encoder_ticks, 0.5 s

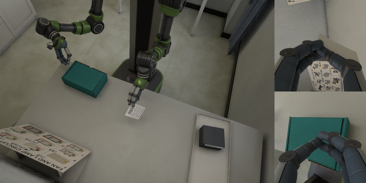R joints 22 9 111 83 -115 85, 517 -195 950, 35 54 -77, 33 -84 -44, 0, tips 0 -5 145, 12 5 146, -12 4 147. L joints 6 -5 136 -10 -99 -9, 553 296 999, 94 15 -32, -34 18 -92, 0, tips 0 3 143, 12 -3 145, -12 -2 146. Torso joints 577. Base. Camera 929 520 1904, -43 -23 -87, -53 85 4
2298,2148,3311,2990,742,3020,0,0,-5,145,12,5,146,-12,4,147,2117,1989,3594,1933,923,1943,0,0,3,143,12,-3,145,-12,-2,146,577,0,0,2048

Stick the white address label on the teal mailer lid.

2298,2149,3310,2990,742,3020,0,0,-3,145,12,4,145,-12,2,145,2056,1945,3621,2067,979,1687,0,0,-8,138,12,5,141,-12,8,141,577,0,0,2048
